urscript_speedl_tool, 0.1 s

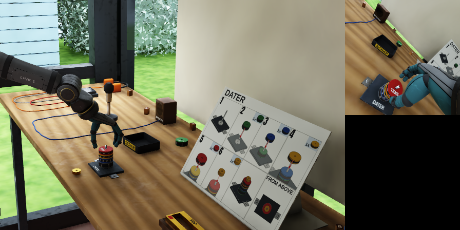R -185 575 1370, 0 100 0, 93 0 37, 50, tips 12 8 104, 20 71 105, 5 71 106. Base. Camera 1459, 1 33 94, 100 -4 0

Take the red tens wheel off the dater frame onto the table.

speedl(in_tool([-0.001, 0.001, 0.018, 0.00, 0.00, 0.00]), a=5)
rq_move(122)
set_thumb([0.000, 0.000, 0.000])
set_index([0.000, -0.022, 0.000])
set_middle([0.000, -0.021, 0.001])
set_base([0.000, 0.000, 0.00])
